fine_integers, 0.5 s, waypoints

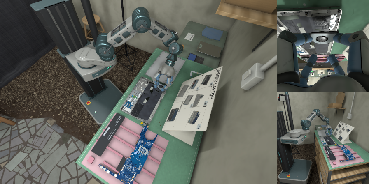R 560 252 73, 20 -55 -81, 83 -34 43, 64, tips 0 -47 157, 47 0 157, 0 36 156, -36 0 156. Base. Camera 807 -197 797, -37 36 -85, 68 74 2
55969,25179,7326,21658,12947,-1595,6366,0,-4711,15707,4684,0,15739,0,3555,15569,-3561,0,15566,0,0,0

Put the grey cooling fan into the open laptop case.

56127,25225,4608,21655,12956,-1590,4912,0,-4022,15621,3509,0,15572,0,3545,15575,-3497,0,15574,1,0,0
